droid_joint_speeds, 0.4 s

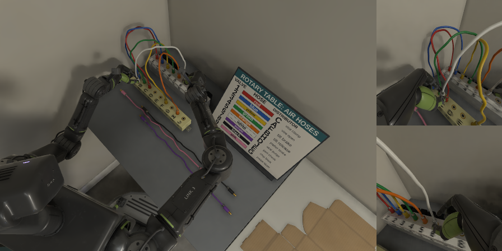R joints 86 19 -101 60 60 -28 98, 725 -32 132, 23 65 -72, 94 -34 -1, 12, tips 15 28 124, 15 65 125, 6 44 74, -10 40 66, -21 39 60. L joints 32 12 -13 107 9 -81 69, 608 163 160, 43 -52 -74, -78 -62 -2, 2, tips 14 -34 124, 16 -57 126, 7 -45 62, -10 -44 55, -22 -42 51. Torso joints 457. Base. Camera 130 -299 1034, 38 16 -91, 42 -91 1

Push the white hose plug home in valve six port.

[0.25, 0.58, 0.02, 0.82, -0.08, -0.25, 0.14, 0.86, 0.000, 0.000, 0.000, 0.000, 0.000, 0.000, 0.000, 0.000, 0.000, 0.000, 0.000, 0.000, 0.000, 0.000, 0.000, -0.03, 0.01, -0.43, -0.08, -0.49, 0.00, 0.70, 1.00, 0.000, 0.000, 0.000, 0.000, 0.000, 0.000, 0.000, 0.000, 0.000, 0.000, 0.000, 0.000, 0.000, 0.000, 0.000, 0.000, 0.000, 0.000, 0.000]
